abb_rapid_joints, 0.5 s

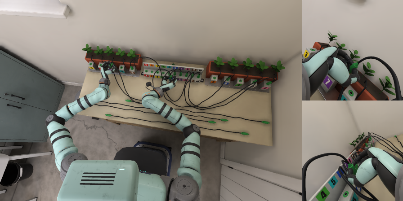R joints 62 18 -52 87 95 137 -77, 634 -105 122, 96 -4 -27, 0 -99 13, 3, tips 15 28 90, 15 48 92, 6 37 53. L joints 53 64 -54 104 144 63 -21, 662 261 136, 84 -52 -15, -54 -84 -10, 2, tips 14 -28 90, 16 -48 92, 5 -38 53. Torso joints 214. Base. Camera 249 -139 940, 25 15 -96, 18 -98 -10
T_ROB_R: MoveAbsJ [61.9,18.1,-52.0,87.3,95.4,137.3,-77.1], vmax, fine, tool0;
T_ROB_R: g_MoveTo 2.5;
T_ROB_R: Set_thumb [14.9,27.8,89.7];
T_ROB_R: Set_index [15.3,48.3,91.7];
T_ROB_R: Set_middle [5.7,37.5,53.2];
T_ROB_L: MoveAbsJ [52.6,63.7,-54.1,104.3,143.7,63.1,-20.8], vmax, fine, tool0;
T_ROB_L: g_MoveTo 2.3;
T_ROB_L: Set_thumb [13.9,-28.0,89.8];
T_ROB_L: Set_index [15.8,-48.1,91.8];
T_ROB_L: Set_middle [5.2,-37.7,52.6];
Set_torso [214.4];
Set_base [0.0,0.0,0.0];

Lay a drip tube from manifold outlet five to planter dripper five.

T_ROB_R: MoveAbsJ [62.8,14.3,-50.2,81.1,100.4,134.7,-67.0], vmax, fine, tool0;
T_ROB_R: g_MoveTo 0.0;
T_ROB_R: Set_thumb [16.0,41.8,83.6];
T_ROB_R: Set_index [18.3,34.3,83.7];
T_ROB_R: Set_middle [5.7,37.5,52.4];
T_ROB_L: MoveAbsJ [59.1,55.6,-56.4,101.8,146.6,90.9,-35.4], vmax, fine, tool0;
T_ROB_L: g_MoveTo 0.0;
T_ROB_L: Set_thumb [15.5,-40.1,84.7];
T_ROB_L: Set_index [17.3,-36.9,85.0];
T_ROB_L: Set_middle [5.2,-37.7,53.0];
Set_base [-0.1,0.1,0.0];
